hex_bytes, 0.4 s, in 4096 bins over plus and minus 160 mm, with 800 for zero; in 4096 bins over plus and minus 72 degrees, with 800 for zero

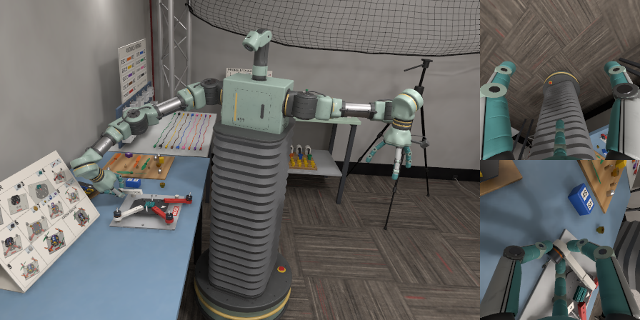R -466 759 1302, 30 75 59, 92 -40 4, 28, tips 0 -22 146, 19 11 146, -19 12 146. L 583 506 1154, 0 100 0, -20 0 -98, 142, tips 0 82 147, 71 -41 147, -71 -41 147. Base. Camera 810, 3 41 91, 100 -6 0

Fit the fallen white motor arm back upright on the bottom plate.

9DE7628059176A5872E7E8008008008008008008008008007FA7FF7FD800800800000800800800800800800800800800800800800
